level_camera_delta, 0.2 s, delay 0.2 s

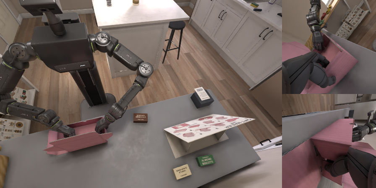R -384 845 181, 8 66 -74, 98 9 19, 0, tips 14 37 102, 17 48 105, 3 47 105, -11 45 102, -23 45 92. L -191 823 258, 0 98 -22, 96 6 27, 25, tips 13 -22 104, 18 -59 105, 4 -60 105, -10 -58 102, -23 -59 92. Base. Camera 1689, 6 84 55, 100 -7 0

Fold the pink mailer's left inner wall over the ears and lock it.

R500501500500500500500t502516492i499487495m500497498r500498499l500500500 L507510500467503497478t501487497i499511498m500507499r500504500l500504500
